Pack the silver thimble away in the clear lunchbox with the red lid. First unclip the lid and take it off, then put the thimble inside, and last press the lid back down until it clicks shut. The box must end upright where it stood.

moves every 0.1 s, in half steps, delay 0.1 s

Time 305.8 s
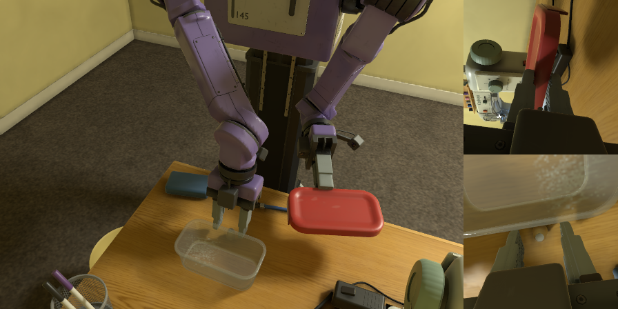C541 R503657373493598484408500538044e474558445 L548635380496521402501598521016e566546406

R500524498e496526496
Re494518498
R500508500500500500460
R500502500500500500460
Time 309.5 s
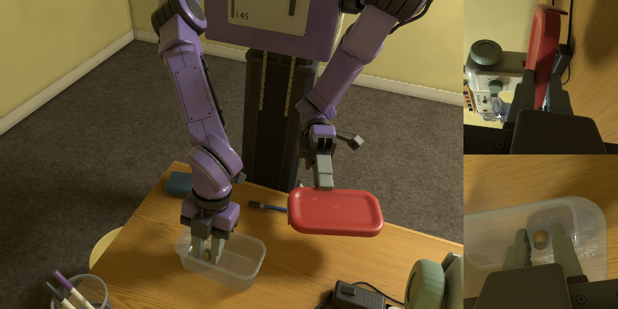C541 R492660359493599484407500538028e475578444 L548635380496521402501598521016e566546406

R500494500
R500476500
R500450500
R500420500
R502396500498500500491e468416499 L496500500
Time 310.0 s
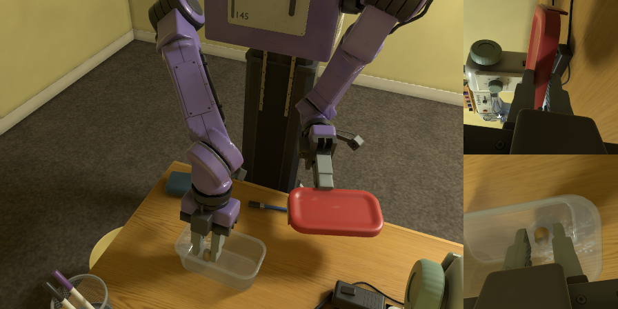C541 R492656359493599484408500538028e474576444 L548635380496521402501598521016e566546406

R508380494490500504500 L476500495502506500500
R512372486482500508488 L450502487502512500500
R523370477472500511500 L413502476504520500500e482490510
R525370473466500513494 L383504467504526498500
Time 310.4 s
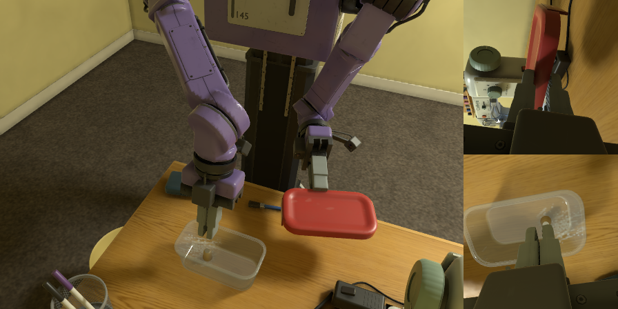C541 R493638358491597478408500538006e470561444 L544635379493521403501598521016e565546406

R527384475468500513500 L363504463504532498500
R521402479472500511500 L353504460506534498500
R512438486482500508500 L353506462506534498500
R506466492 L359510464506532498500
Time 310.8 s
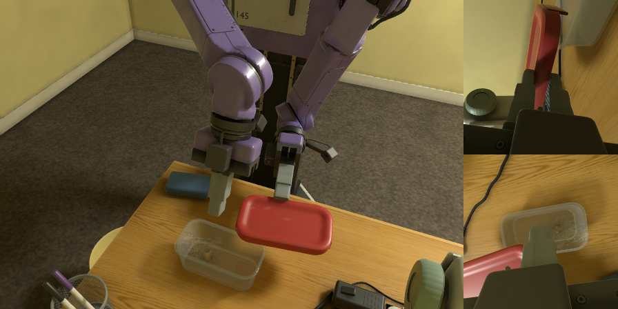C541 R497620354484591462408500538000e472547447 L524636373478523405506597523016e559544409

L381516469504526500500
L403522476504520500500
L430522482502512500500
L452520489
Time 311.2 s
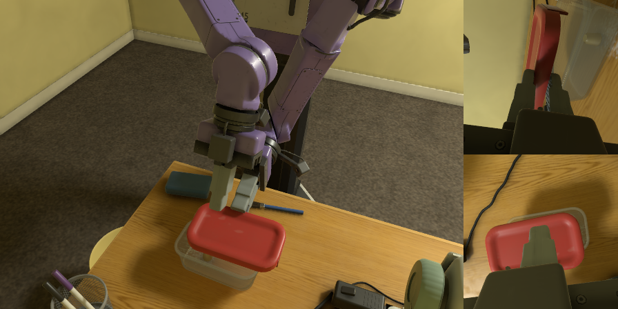C541 R497617353483590460408500538000e473544449 L506638368466525409509597524016e553545412

L472512493500504500500
hold
hold
hold
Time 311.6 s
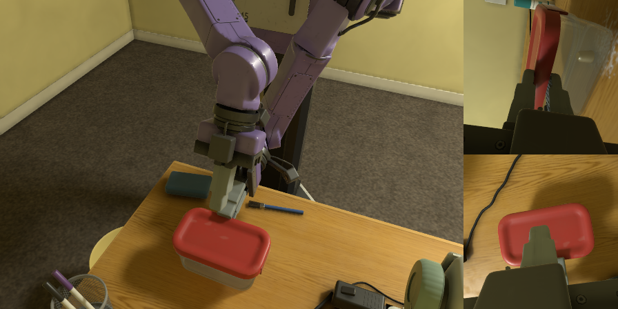C541 R497617353483590460408500538000e473544449 L500641367463526411510597524016e550548412

L500500500
R500500500
L500504500498500502500
L500508500496500508500
L500514500494500510500
L500516500
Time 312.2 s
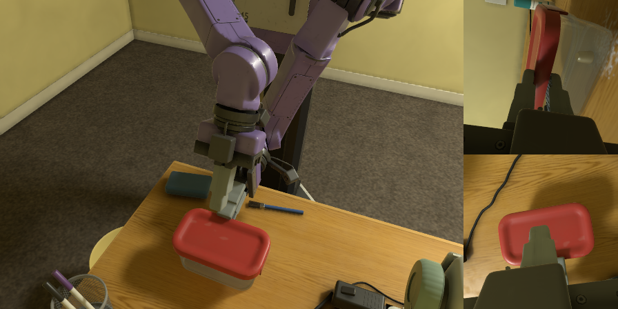C541 R497617353483590460408500538000e473544449 L500641366463525411509597524016e550549412

L502516504
L502510506
L504506508498500502500
L502506506498500502500
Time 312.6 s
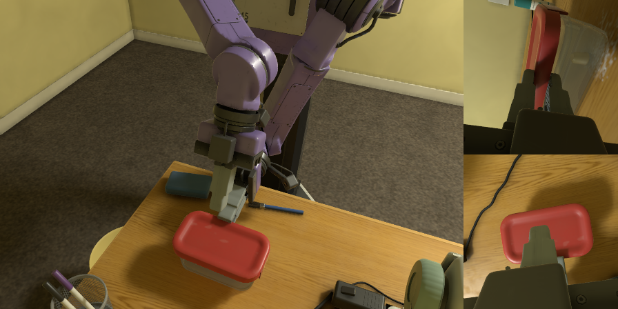C541 R497617353483590460408500538000e473544449 L500644367462522410505598521016e549553411

L502506504496500504500
L500506502496500504500
L496506502496500502500
L494504502
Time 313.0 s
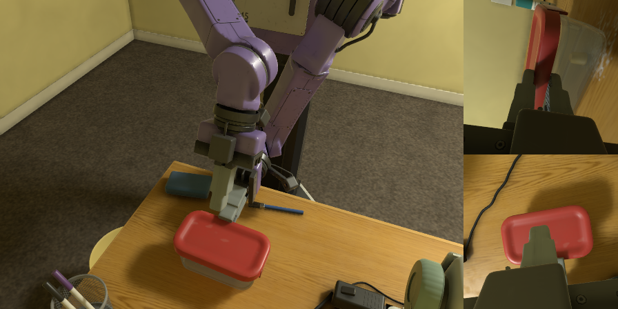C541 R498617353483590460408500538000e473544449 L500645367462519410503598519016e549555410

L492502504
L494502502
L496502502498500498500
L498506500494500496500
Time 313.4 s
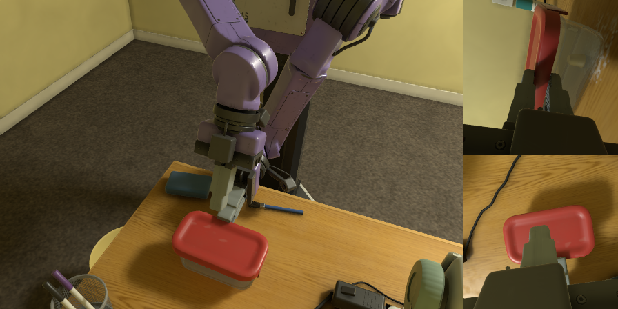C541 R498617353483590460408500538000e473544449 L500645368462518409503598518016e548556410

L500508500494500494500
hold
L502502500498500498500
hold
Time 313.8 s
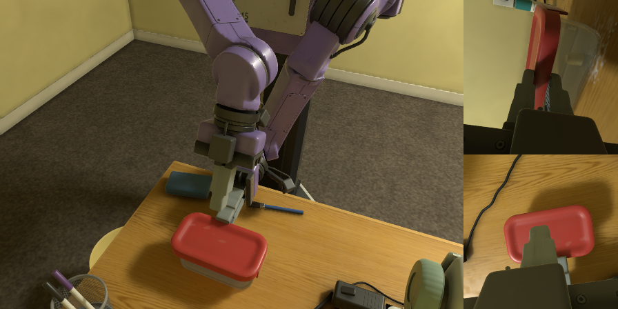C541 R497617353483590460408500538000e473544449 L499646368462517409506599516016e547558411

hold
hold
L500500500500500500513
hold
hold
